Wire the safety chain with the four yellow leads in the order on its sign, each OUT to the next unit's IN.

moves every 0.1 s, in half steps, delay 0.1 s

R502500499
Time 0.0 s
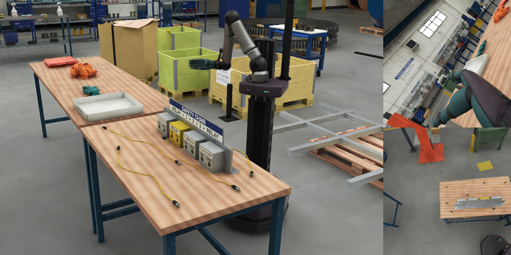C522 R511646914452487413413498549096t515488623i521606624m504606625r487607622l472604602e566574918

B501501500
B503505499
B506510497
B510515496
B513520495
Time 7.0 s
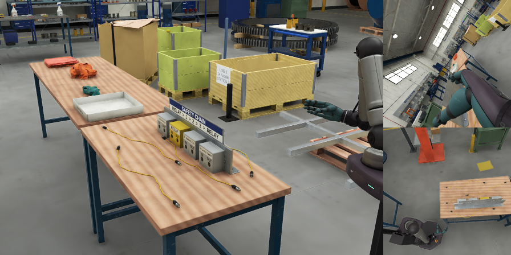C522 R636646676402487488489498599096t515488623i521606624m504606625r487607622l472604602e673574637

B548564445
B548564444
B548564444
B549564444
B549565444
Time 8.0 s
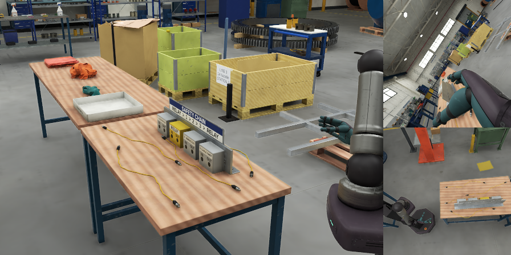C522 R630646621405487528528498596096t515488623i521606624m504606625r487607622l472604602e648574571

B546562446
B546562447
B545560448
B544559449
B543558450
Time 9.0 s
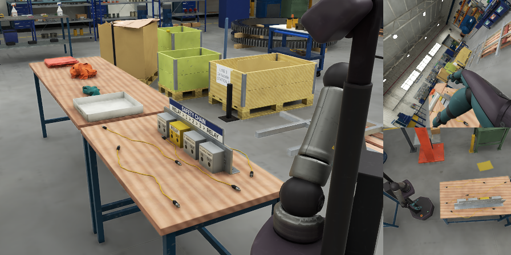C522 R606646577421487560561498579096t515488623i521606624m504606625r487607622l472604602e605574523

B535548459
B533546461
B531543463
B529541464
B528538467
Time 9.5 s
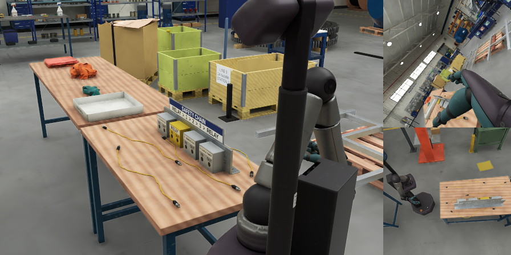C522 R593646562430487571571498570096t515488623i521606624m504606625r487607622l472604602e583574509

B526536469
B524533472
B522531474
B520528476
B518525478
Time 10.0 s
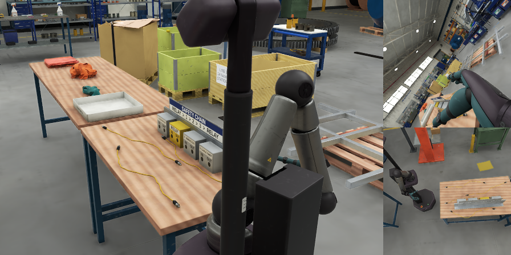C522 R582646553438487577578498562096t515488623i521606624m504606625r487607622l472604602e566574501

B515522481
B513520484
B511517486
B510513489
B507510491
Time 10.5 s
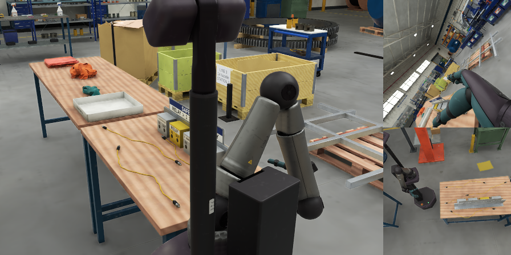C522 R575646548443487581582498557096t515488623i521606624m504606625r487607622l472604602e555574497

B505507494
B502504496
B501502499
B502503497
B505506494
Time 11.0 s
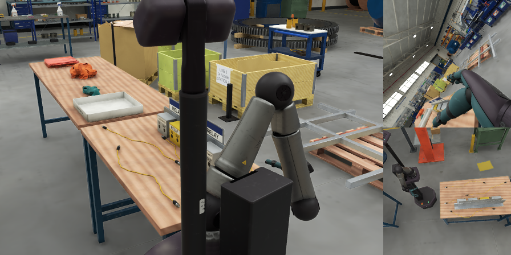C522 R573646547444487582583498556096t515488623i521606624m504606625r487607622l472604602e552574496

B507509490
B510513487
B512517483
B515520480
B517523476
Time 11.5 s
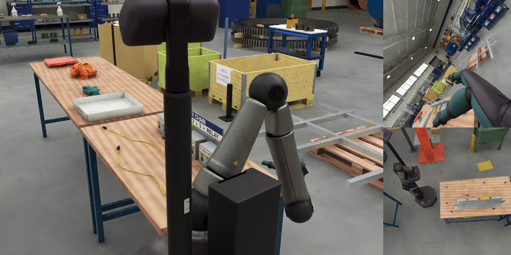C522 R570646544448487584585498552096t515488623i521606624m504606625r487607622l472604602e547574495

B520526473
B523529470
B525532467
B527535463
B529537460
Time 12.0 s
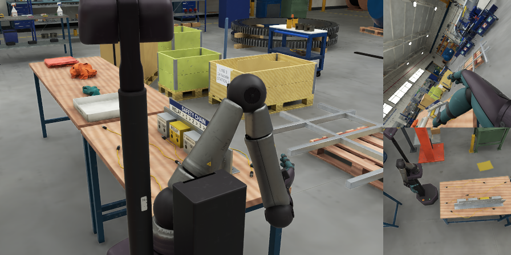C522 R560646539457487589590498543096t515488623i521606624m504606625r487607622l472604602e533574491

B532540458
B534542455
B536545452
B537547450
B539549448
